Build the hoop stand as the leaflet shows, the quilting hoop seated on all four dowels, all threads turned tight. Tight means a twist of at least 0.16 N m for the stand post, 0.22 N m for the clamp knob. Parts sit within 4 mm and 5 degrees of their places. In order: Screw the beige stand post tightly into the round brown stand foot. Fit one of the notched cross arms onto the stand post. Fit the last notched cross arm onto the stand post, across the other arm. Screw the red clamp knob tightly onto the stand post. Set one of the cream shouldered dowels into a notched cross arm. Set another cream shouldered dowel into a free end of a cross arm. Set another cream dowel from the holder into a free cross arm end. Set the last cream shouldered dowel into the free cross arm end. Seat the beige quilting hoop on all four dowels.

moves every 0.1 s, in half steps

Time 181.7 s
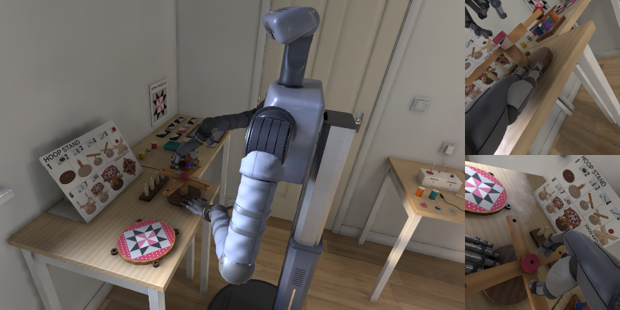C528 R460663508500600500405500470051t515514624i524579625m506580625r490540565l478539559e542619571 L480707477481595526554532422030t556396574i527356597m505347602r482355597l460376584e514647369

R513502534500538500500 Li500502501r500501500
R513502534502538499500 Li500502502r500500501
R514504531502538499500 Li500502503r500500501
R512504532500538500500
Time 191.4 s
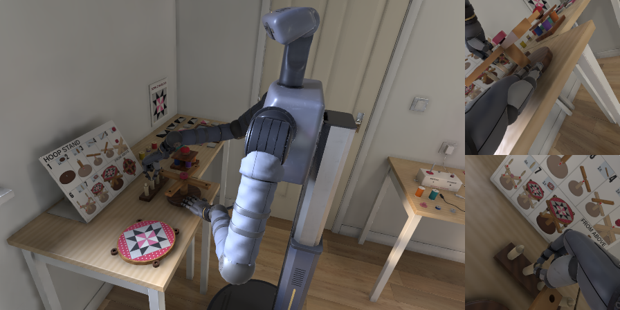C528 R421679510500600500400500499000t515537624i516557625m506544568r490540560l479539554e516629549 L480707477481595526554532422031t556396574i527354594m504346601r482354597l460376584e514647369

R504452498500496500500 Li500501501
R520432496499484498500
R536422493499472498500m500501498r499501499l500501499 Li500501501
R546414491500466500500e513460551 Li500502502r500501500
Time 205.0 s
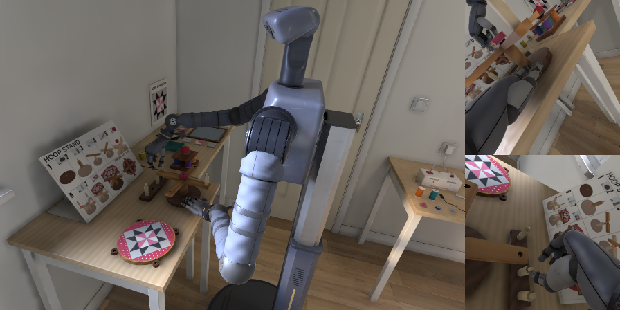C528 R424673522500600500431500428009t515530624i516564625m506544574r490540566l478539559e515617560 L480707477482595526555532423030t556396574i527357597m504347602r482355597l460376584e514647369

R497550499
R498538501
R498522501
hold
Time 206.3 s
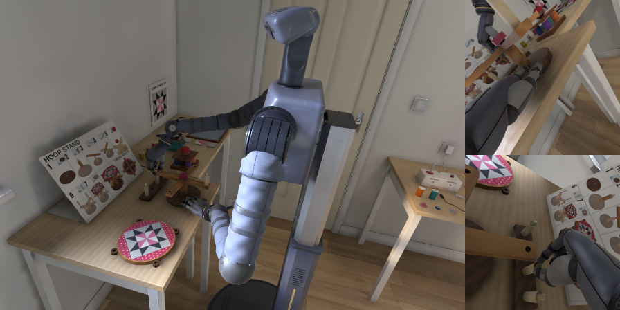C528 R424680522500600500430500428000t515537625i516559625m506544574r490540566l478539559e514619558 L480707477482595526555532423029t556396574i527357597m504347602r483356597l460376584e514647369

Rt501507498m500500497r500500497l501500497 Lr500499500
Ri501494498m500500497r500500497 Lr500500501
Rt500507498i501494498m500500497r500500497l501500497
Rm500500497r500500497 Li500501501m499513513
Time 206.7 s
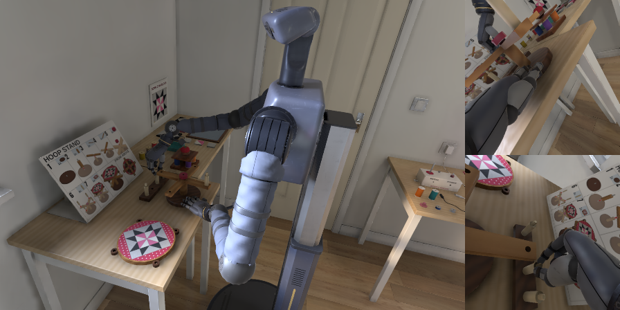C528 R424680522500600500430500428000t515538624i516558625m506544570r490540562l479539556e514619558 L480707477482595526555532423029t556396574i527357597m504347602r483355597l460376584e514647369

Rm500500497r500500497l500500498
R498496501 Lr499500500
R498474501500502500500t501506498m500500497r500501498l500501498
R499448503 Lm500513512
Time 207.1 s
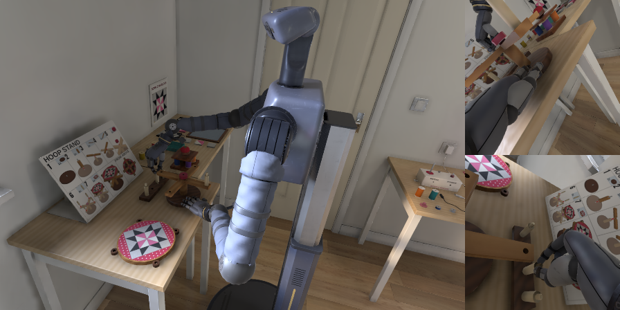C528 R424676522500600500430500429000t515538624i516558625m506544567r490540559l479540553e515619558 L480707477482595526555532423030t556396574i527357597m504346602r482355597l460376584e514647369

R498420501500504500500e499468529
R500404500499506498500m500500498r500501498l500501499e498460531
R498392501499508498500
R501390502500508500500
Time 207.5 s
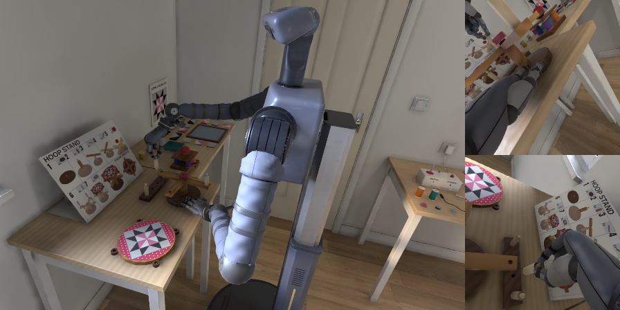C528 R424655522500600500427500432000t515538624i516558625m506544565r490542557l478541552e515611564 L480707477482595526555532423030t556396574i527357597m504347602r482355597l460376584e514647369

R513394505500510500500 Li500501502
R532404508499510498500
R563428514499510498500
R588456521500510500500 Li499500500r500500501
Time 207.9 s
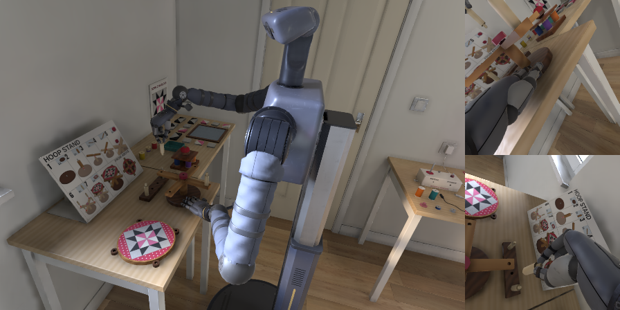C528 R433637524500600501422500438000t515538624i516558625m506544565r490542557l478541552e519604572 L480707477482595526555532422030t556396574i527356597m505347602r482355597l460376584e514647369

R604482524500510500500
R609496525497508499500
R609504525499508498500 Lr500501501
R602512523499508498500 Lr501502502
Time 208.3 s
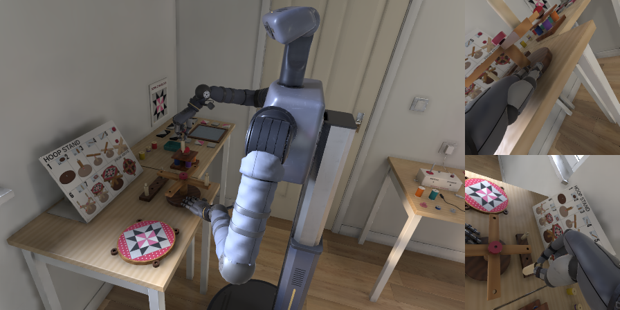C528 R457635529499600501418500443000t515538624i516558625m506544565r490542557l478541552e541599582 L480707477482595526555532423030t556396574i526356596m504347602r482355597l460376584e514647369

R582540519499510498500 Li501500500r501502501
R561570515499510498500 Lr500501500
R532582508499508498500
R508574503499506498500 Li500501501m500513513r500501501
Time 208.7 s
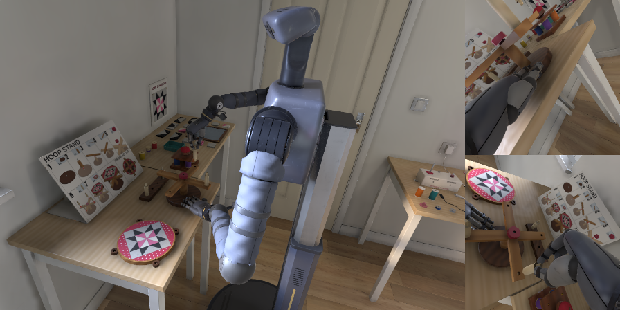C528 R468649532500600500414500449000t515538624i516558625m506544565r490542557l478541552e556594585 L480707477482595526555532423030t556396574i527356596m504347602r482355597l460376584e514647369

R496548502 Lr500499500
Li500499499
Li500500499r500501501
Li500501501r500501501
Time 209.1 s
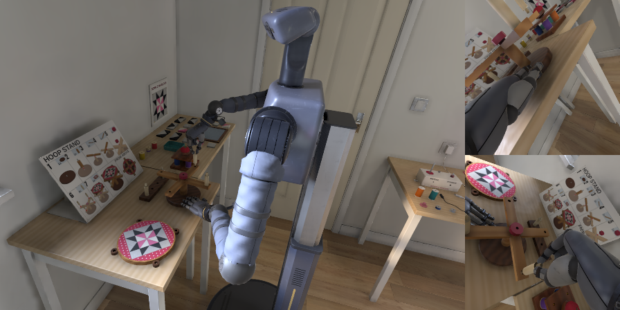C528 R468653532500600500414500449000t515538624i516558625m506544565r490542557l478541552e556596584 L480707477482595526555532423030t556396574i527356596m505346602r482355597l460376584e514647369

R498500501
Rt502507498r499501500
R496504502e499494503
R496512500
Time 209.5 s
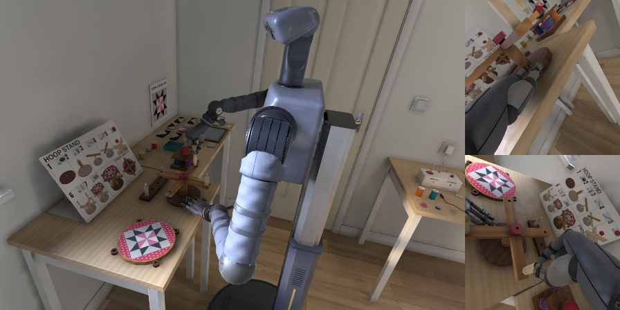C528 R467653532500600500414500449000t516538624i516558625m506544565r490542557l478541552e556596584 L480707477482595526555532423030t556396574i527356596m504346602r482355597l460376584e514647369

R496518502 Li500501501m499514513r500501501
R498520501
R498516501t500506498
hold
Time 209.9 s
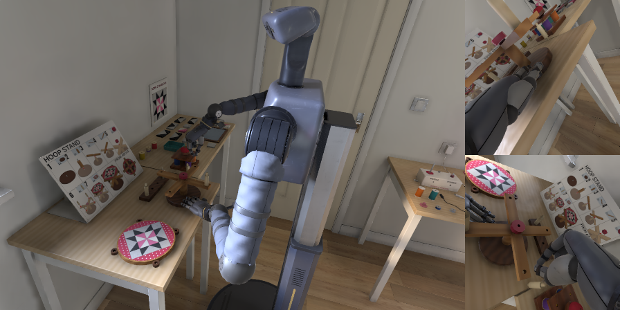C528 R467657532500600500414500449000t517542623i517555624m506544564r490542557l478541552e556597583 L480707477482595526555532423030t556396574i527356597m504347602r482355597l460376584e514647369

Rt498499501i499502501m500499510r501498509l501498507
Rt499500501i500500501
Rt499501501i500499501 Li500501501
Ri500497501l500500502
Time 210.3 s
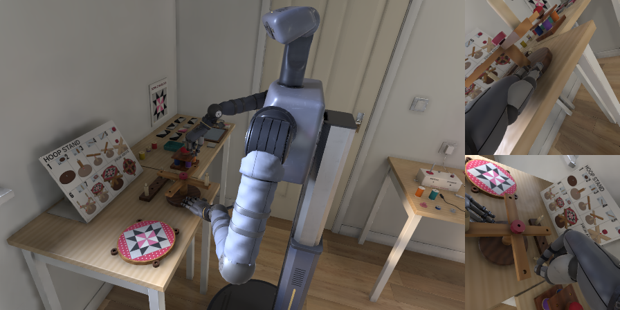C528 R467657532500600500414500449000t515542624i516556625m506543574r491540566l479539559e556597583 L480707477482595526555532423030t556396574i527357597m504347602r482355597l460376584e514647369

Ri500496500
hold
Rt500505498i501496498m500500499r499500499
R492496501501502502500t500502499i500499499
R485492500503502501500t500493500i499507500
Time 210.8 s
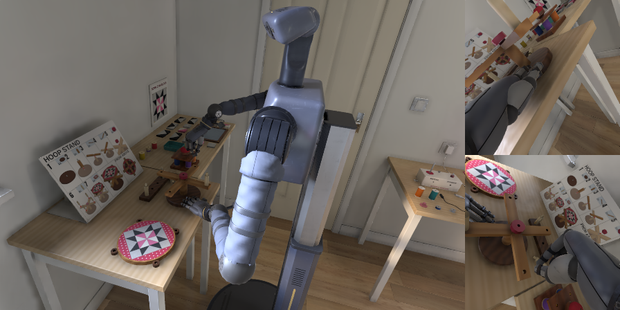C528 R467656532500600500414500450000t515542624i516554625m506543574r490540566l479539560e556597583 L480707477482595526555532423029t556396574i527357597m504347602r482355597l460376584e514647369

R468512496505504502500t500485500i499512500m500500501 Lm500513512
R449546494509506505500t500485500i499512500
R438568492511508506500
R435574491514508507500
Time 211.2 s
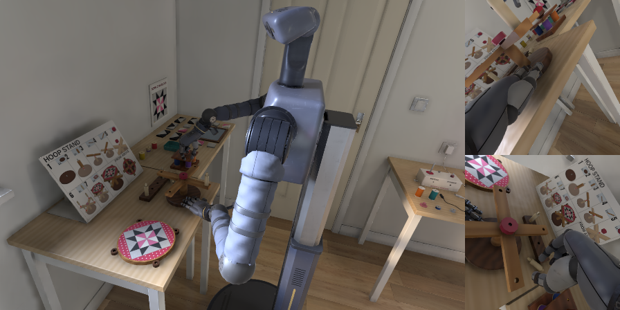C528 R458664531497600506412500453013t515527624i515566625m506543575r490540566l479539560e548607579 L480707477482595526555532423029t556396574i527357597m504347602r482355597l460376584e514647369

R435574491514508507500
R436574493514508507500i500501500
R443564494512508508500
R454554494511506506500
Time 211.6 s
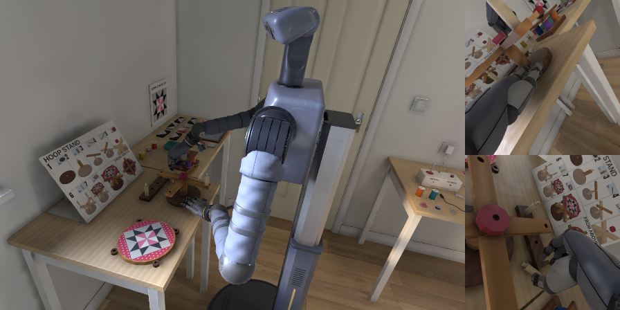C528 R444679530493598516409500459015t515526624i515567625m506543575r490540566l479539560e539619570 L480707477482595526555532423029t556396574i527357597m504347602r482355597l460376584e514647369

R470534496506504504500
hold
Li499501501
hold
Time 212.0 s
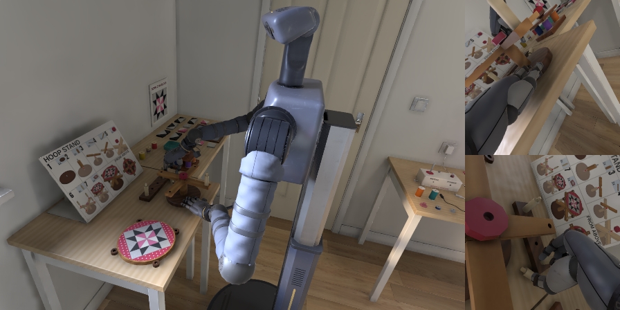C528 R441683529492598519408500460015t515526624i515568625m506543575r490540566l479539560e536622567 L480707477482595526555532422029t556396574i527357597m504347602r482355597l460376584e514647369

hold
Lm500513513
R498510501
R501528502
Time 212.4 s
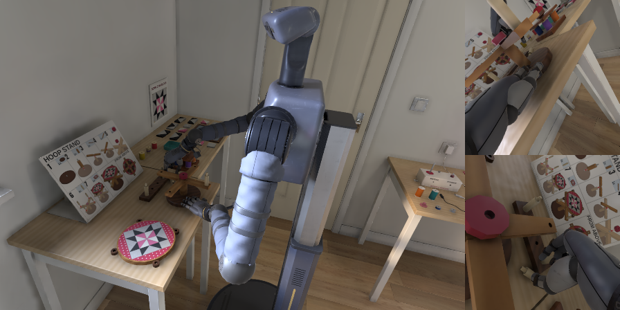C528 R441684529492598519408500460015t515526624i515568625m506543575r490540566l479539560e536622567 L480707477482595526555532423030t556396574i526357597m504346602r482355597l460376584e514647369

R501546502 Li500501502
R498552501
R497550499
R500540500
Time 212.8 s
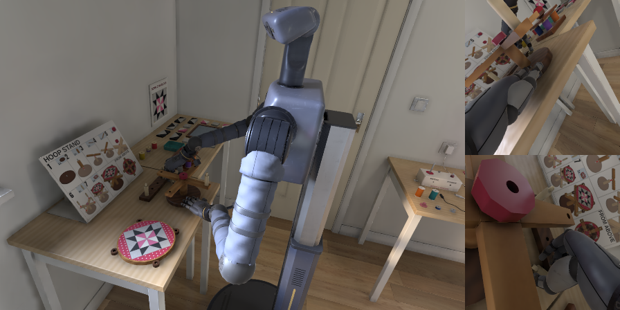C528 R441694529492598519408500460015t515526624i515568625m506543575r490540566l479539560e536626563 L480707477482595526555532423030t556396574i526356597m504347602r482355597l460376584e514647369

R500528500 Li500502502
hold
hold
Rt500503500i500498500 Li501500500m500513512
Rt500505500i500495500
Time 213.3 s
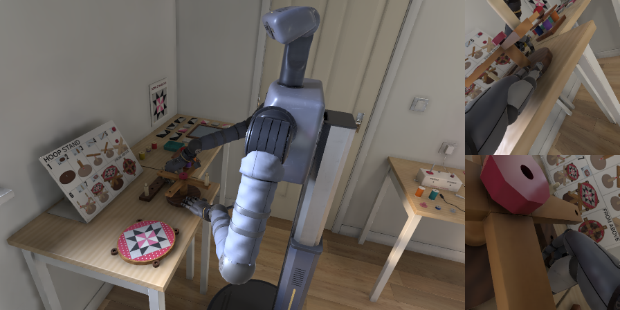C528 R441697529492598519408500460015t515526624i515567625m506543575r490540566l479539560e536627562 L480707477482595526555532423029t556396574i526357597m504347602r482355597l460376584e514647369

Rt500505500
Rt500504500i500495500
Rt500504500i500495500
Rt500504500i500495500
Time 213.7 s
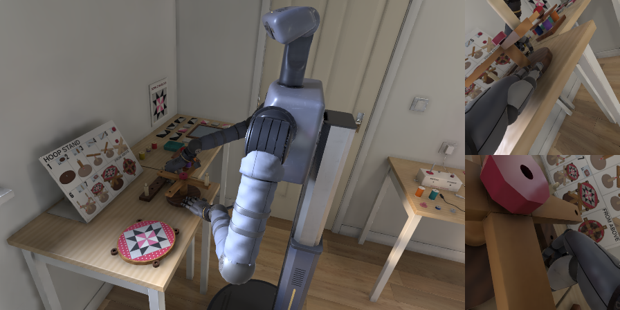C528 R441696529492598519408500460005t515532624i516561626m506543575r490540566l479539560e536627562 L480707477482595526555532423030t556396574i527356597m505347602r482355597l460376584e514647369

Rt500504500i501495500 Li500500499
Rt500504500i501495500
Rt500505500i501495500 Li500501501
Rt500502499i500497499
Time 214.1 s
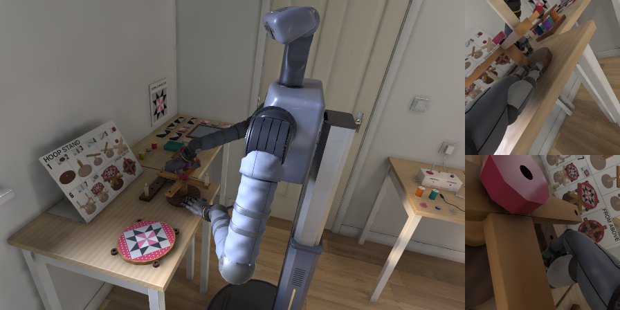C528 R441696529492598519408500460000t515535625i516557626m506543575r490540566l479539560e536627562 L480707477482595526555532423030t556396574i527356596m504347602r482355597l460376584e514647369

Rt500506497i501493497m500500497r500500498l500500498 Li500500501
Rt500507497i501493497r500500497
Rt501509498i501492498m500500497l501500497
Rt501508498i501493498m500500497r500500497 Li500499499
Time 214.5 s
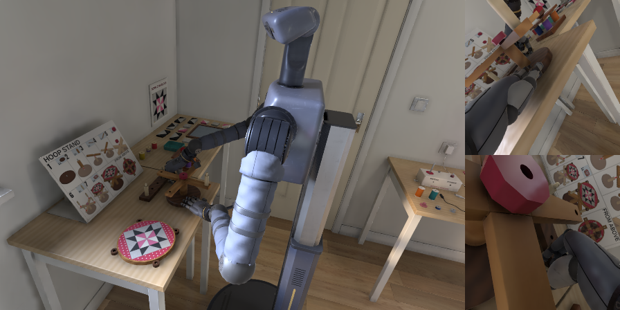C528 R441696529492598519408500460000t515536624i516556626m506543572r490540563l479539557e536627562 L480707477482595526555532423030t556396574i527356596m504347602r482355597l460376584e514647369

Rm500500497r500500497l501501498 Li499500500
R498502501m500500497l500500498
Ri501492497m500500497r500500497l500500498 Li500500499
R498500501 Li501500500
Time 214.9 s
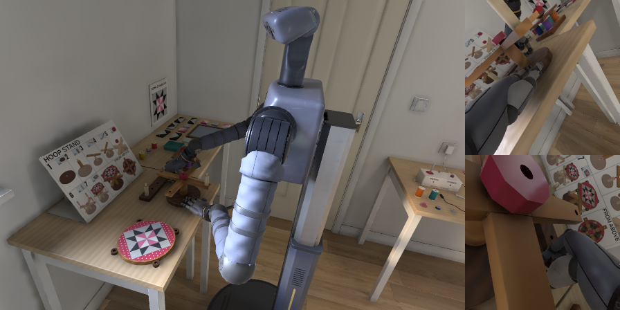C528 R441696529492598519408500460000t515536624i516556626m506544568r490540561l479540555e536627562 L480707477482595526555532423030t556396574i526356596m504346602r482355597l460376584e514647369

R498478501m500500497r500501498l500501498 Li500501501m499513513
R498450501
R498432501 Lr500501501
R498432501i501493498m500501499r500501499l500501499
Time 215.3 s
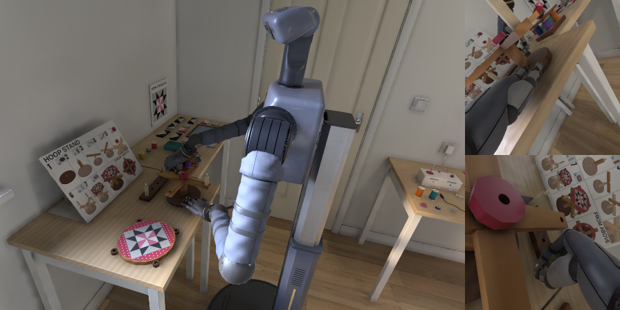C528 R441688529492598519408500460000t515536624i516555625m506544565r490541558l478541553e537624565 L480707477482595526555532423030t556396574i527356596m504346602r482355597l460376584e514647369

R499454503 Lm500514513
R498482501
hold
Lr501501501
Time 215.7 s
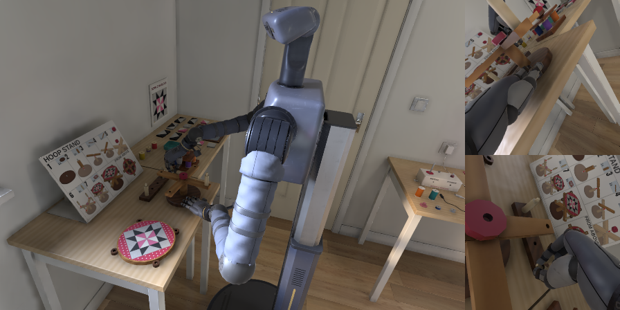C528 R441681529492598519408500460000t515536624i516556626m506545565r490541558l478541552e537622567 L480707477482595526555532423030t556396574i527356596m504347602r482355597l460376584e514647369

Li500501501
hold
R501496502497500497500 Lr500501501
R504482505483498490500
R505468507471498484500
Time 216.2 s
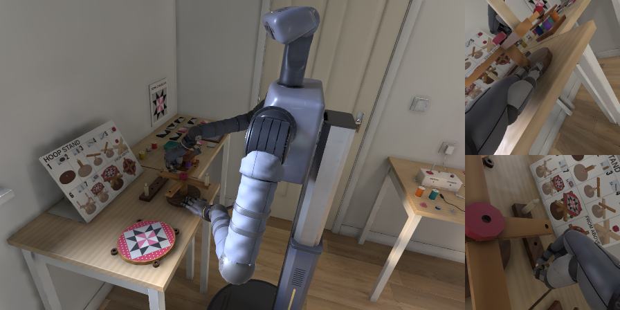C528 R442680529495599514409501460000t515536624i516556626m506545565r490541558l478541552e537620568 L480707477482595526555532423029t556396574i527357597m504347602r483356598l460376584e514647369

R506460508466498482500
R506460508464498483500
R506460508464498483500
R506462508466498482500
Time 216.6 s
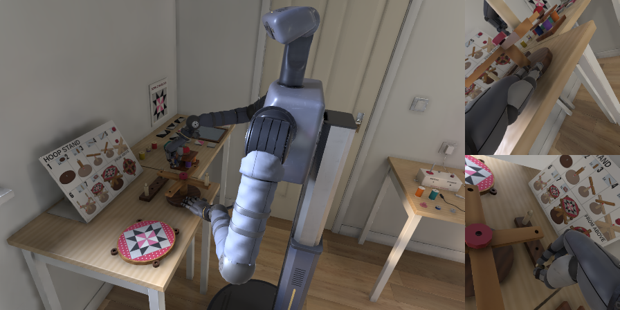C528 R444671530507599489409501458000t515536624i516556626m506545565r490541558l478541552e536614573 L480707477481595526555532423029t556396574i527357597m504347602r483356598l460376584e514647369

R505462507466498482500 Lm500513512r500501502
R505462507464498483500
R507462506463498481500 Li501501501r500501501
R507464506463498481500 Lr499500500
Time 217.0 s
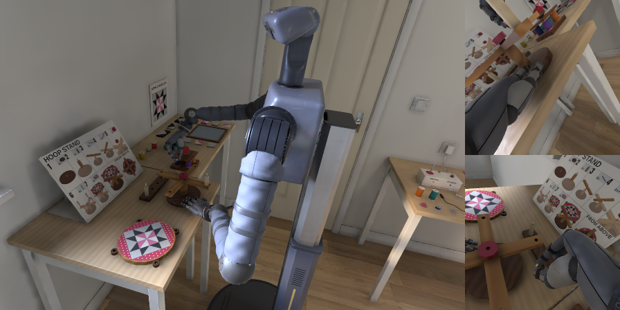C528 R446663530519591464410502456000t515536624i516556626m506545565r490541558l478541552e535613573 L480707477481595526555532423029t556396574i527357597m504347602r483355598l460376584e514647369

R507466506464498483500
R509468507466496482500
R514474507466496482500
R518482507466498482500 Li500501501r500500499
